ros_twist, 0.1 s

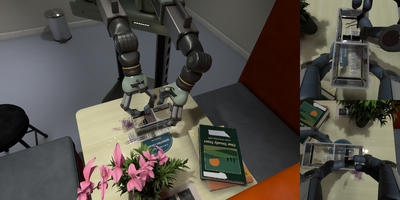R 619 359 894, 28 31 -91, 75 -66 0, 19, tips 0 -20 130, 12 14 130, -12 17 131. L 571 428 856, 29 -31 -91, -73 -69 0, 63, tips 0 41 146, 12 -39 147, -12 -39 146. Camera 1005 543 1428, -63 -25 -74, -38 92 1

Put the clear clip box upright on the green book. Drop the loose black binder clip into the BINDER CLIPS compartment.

right_twist: {linear: {x: 0.000, y: 0.000, z: 0.000}, angular: {x: 0.00, y: 0.00, z: 0.00}}
right_gripper: {position: 0.039}
right_thumb: {thumb_x: 0.000, thumb_y: -0.023, thumb_z: 0.000}
right_index: {index_x: 0.000, index_y: 0.043, index_z: 0.005}
right_middle: {middle_x: 0.000, middle_y: 0.033, middle_z: 0.001}
left_twist: {linear: {x: 0.000, y: 0.000, z: 0.000}, angular: {x: 0.00, y: 0.00, z: 0.00}}
left_gripper: {position: 0.048}
left_thumb: {thumb_x: 0.000, thumb_y: 0.000, thumb_z: 0.000}
left_index: {index_x: 0.000, index_y: 0.000, index_z: 0.000}
left_middle: {middle_x: 0.000, middle_y: 0.000, middle_z: 0.000}
